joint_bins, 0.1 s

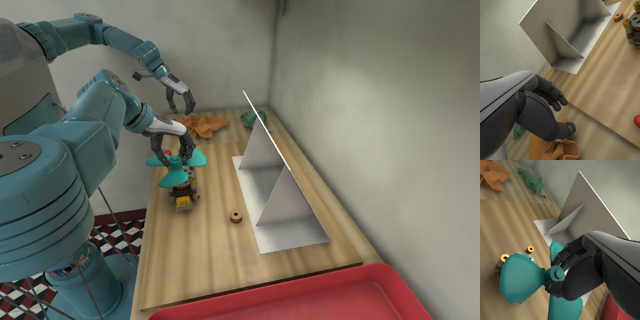R joints 94 33 -93 129 49 -79 77, 417 -48 195, 0 -1 -100, 92 40 -1, 25, tips 15 26 124, 24 65 125, 6 66 125. L joints 111 82 -118 128 64 -45 32, 429 308 167, 0 1 -100, -92 39 0, 32, tips 15 -23 124, 24 -70 125, 6 -70 125. Torso joints 319. Base. Camera 482 -548 547, 16 79 -60, 98 -20 1

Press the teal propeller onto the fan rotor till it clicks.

128 122 129 122 131 135 118 26 128 128 128 128 128 128 128 128 128 128 128 128 128 128 128 128 85 128 128 128 128 128 128 128 128 128 128 128 128 128
